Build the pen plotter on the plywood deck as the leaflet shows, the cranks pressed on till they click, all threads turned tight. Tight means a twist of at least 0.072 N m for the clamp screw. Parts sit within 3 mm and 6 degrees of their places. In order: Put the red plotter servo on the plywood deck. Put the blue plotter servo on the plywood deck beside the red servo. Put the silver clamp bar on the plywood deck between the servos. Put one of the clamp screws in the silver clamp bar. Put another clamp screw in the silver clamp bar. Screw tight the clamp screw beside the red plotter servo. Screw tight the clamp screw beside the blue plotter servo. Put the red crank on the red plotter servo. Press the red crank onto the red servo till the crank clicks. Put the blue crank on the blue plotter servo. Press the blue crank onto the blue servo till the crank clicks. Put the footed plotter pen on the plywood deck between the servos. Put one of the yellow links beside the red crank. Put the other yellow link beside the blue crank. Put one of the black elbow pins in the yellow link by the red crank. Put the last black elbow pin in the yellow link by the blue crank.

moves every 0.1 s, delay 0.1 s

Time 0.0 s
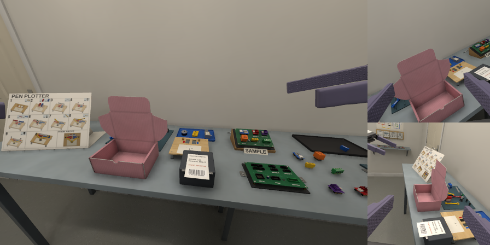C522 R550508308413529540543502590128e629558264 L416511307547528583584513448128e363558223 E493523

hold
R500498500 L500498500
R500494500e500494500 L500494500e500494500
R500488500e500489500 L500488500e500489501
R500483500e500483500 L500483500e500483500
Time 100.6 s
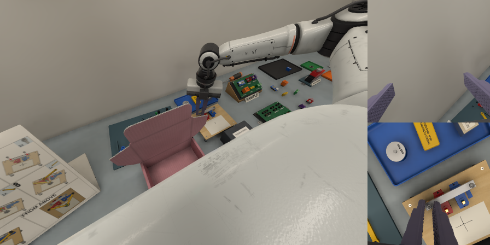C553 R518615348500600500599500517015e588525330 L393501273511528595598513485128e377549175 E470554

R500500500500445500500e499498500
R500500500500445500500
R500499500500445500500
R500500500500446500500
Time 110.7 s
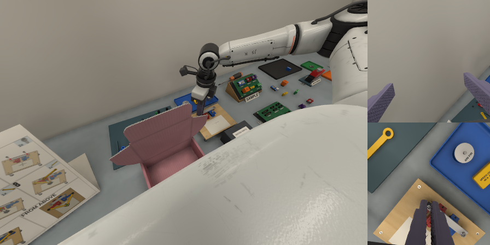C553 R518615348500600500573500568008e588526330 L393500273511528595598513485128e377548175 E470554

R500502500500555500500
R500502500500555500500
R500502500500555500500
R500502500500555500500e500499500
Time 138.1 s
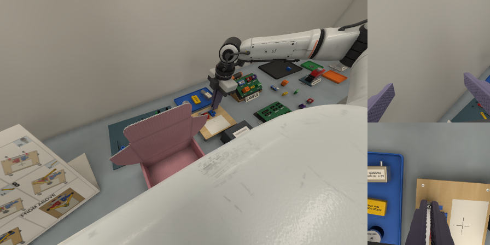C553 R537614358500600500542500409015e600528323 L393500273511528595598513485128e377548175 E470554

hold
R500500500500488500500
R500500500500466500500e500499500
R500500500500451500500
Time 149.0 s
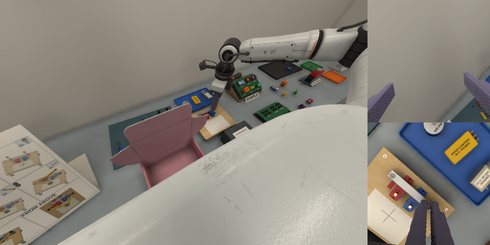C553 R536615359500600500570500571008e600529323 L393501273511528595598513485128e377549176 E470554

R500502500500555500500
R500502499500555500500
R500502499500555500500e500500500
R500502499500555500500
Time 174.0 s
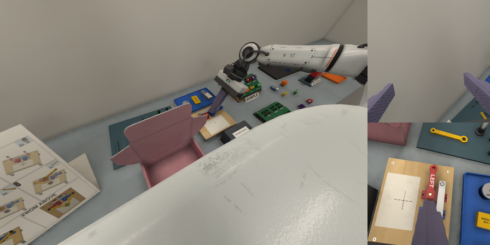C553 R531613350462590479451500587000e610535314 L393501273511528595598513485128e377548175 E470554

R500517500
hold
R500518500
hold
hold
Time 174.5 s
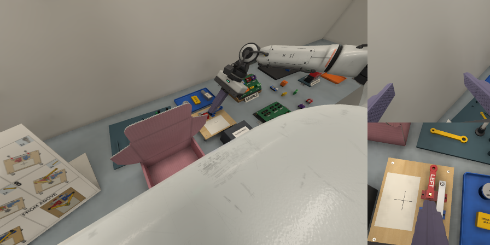C553 R531613351462590479451499587000e610535315 L393501273511528595598513485128e377549176 E470554

R500519500
R500521500
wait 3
R500514499
R500506499
R499498500500501500500
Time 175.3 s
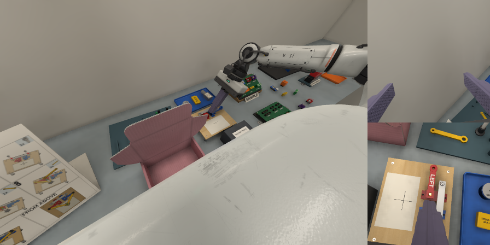C553 R531612349463590479451500587000e610535314 L393500273511528595598513485128e377548175 E470554

R494490500500502500510
R478486499500505501500e494493507 Le500499500
R461488499500507502520
R451493499500507502500
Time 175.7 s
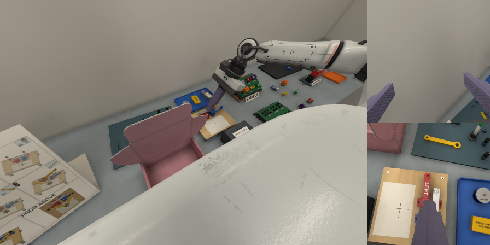C553 R522608349460590481457500590019e607533317 L393500273510528595598513485128e377548174 E470554

R447497499499507502511
R445497499499507502500
R445496499499508502500
R445494499500508502500
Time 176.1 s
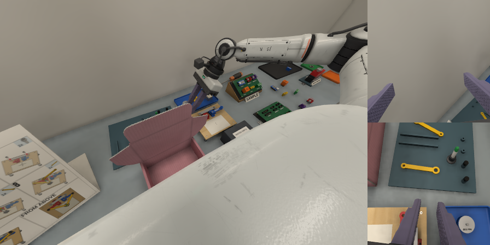C553 R499607349457589484467501594030e594532327 L393500273510528595598513485128e377548174 E470554

R445493499500509503500e464494519
R446493499500509503500e463493517
R449494499500508503500e464494514
R459495500500506502500
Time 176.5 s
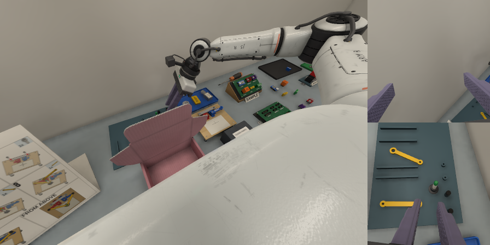C553 R475604348452587490479500598030e578530334 L393500273511528595598513485128e377548175 E470554

R471496500500505502500
R485497500
hold
R500500500
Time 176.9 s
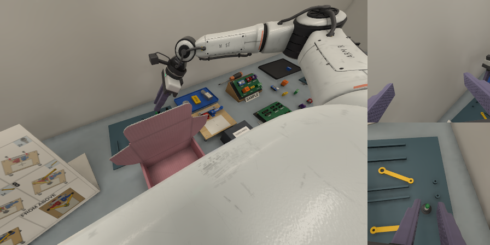C553 R467602348450586492484500599030e572529336 L393500273511528595598513485128e377548174 E470554

hold
R500502500
R496508499500497500500
R493515499500494500500
R493519499500495500500
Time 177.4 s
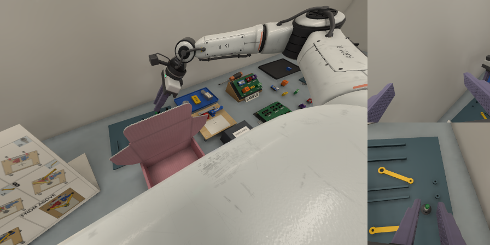C553 R466604348451586490480500598030e570531337 L393500273511528595598513485128e377548174 E470554

R496520499500497500500
R498520499500498500500
R499518500
R500515500
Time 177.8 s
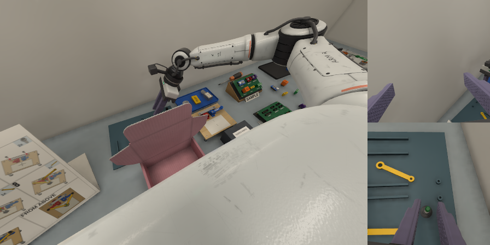C553 R465613347451587488476500597030e567535337 L393500273511528595598513485128e377548174 E470554

R500511500
R500506500
hold
hold
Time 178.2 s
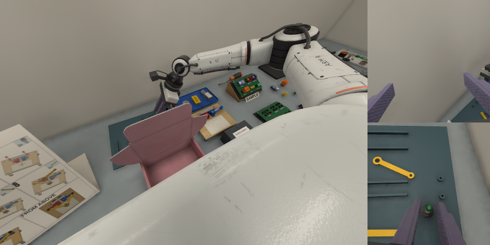C553 R465617347451586488476500597030e567537337 L393500273511528595598513485128e377548174 E470554

R501500500500500500470
hold
R500500500
hold
hold
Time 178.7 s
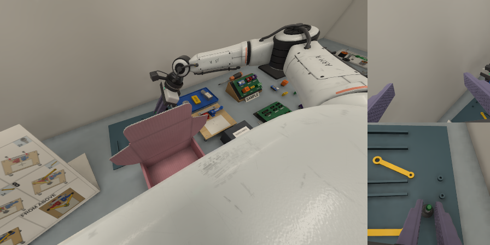C553 R465617347451586488476500597009e567537337 L393500273511528595598513485128e377548174 E470554

hold
hold
hold
R502491500500501500500
R507482499500502499500
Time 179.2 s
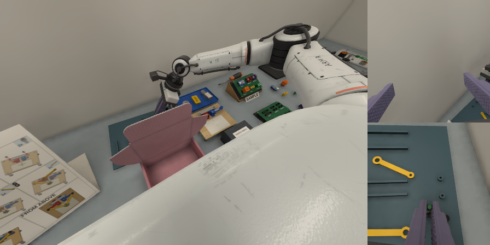C553 R465616347451586488476500597009e568536337 L393500273511528595598513485128e377548174 E470554

R520476496500503499500
R534475493500504499500e536484490
R544476491500504500500e546486484
R549480491500504500500
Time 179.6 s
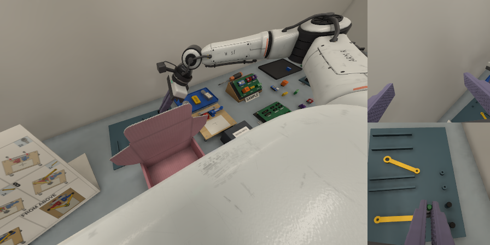C553 R478605345451587492482499598009e582530333 L393501273511528595598513485128e377548175 E470554

R551485490499503500500
R552488490499503500500
R553491491499503500500
R553494492499503500500
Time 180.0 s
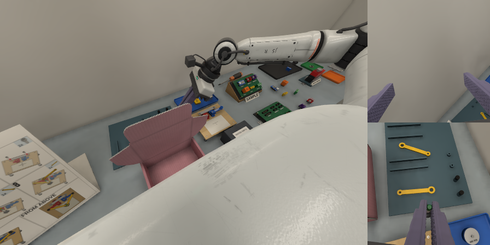C553 R501600341450587494488499599009e604531319 L393500273511528595598513485128e377548175 E470554

R554497492499504500500
R554500493500505500500
R553507494500505500500
R549514496499506499500
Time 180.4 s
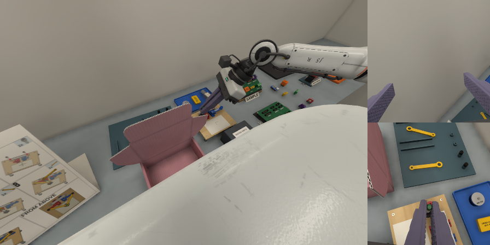C553 R526601338449586498496500600009e621536299 L393500273511528595598513485128e377548175 E470554

R536518498499506499500e515509467
R522518500500504499500
R509511501
R503505500
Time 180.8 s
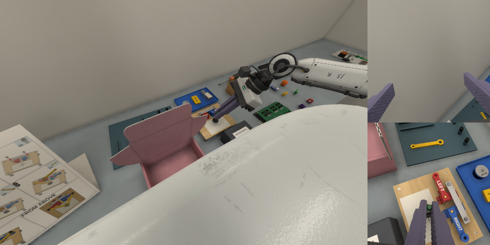C553 R535606337450586501501500600009e625538289 L393500273511528595598513485128e377548175 E470554

hold
hold
R500504500
R500507500
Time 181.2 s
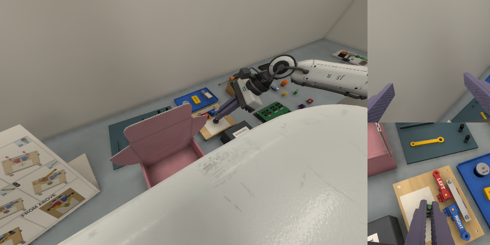C553 R535608337450587500501500600009e625538289 L393500273511528595598513485128e377548175 E470554

R500508501
R500506501
hold
R499501499
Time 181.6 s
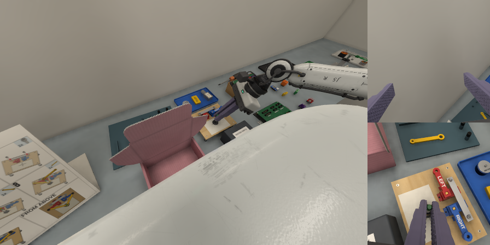C553 R535610338450586501501500600009e625538290 L393500273511528595598513485128e377548175 E470554

hold
hold
R500501500499500500510
hold
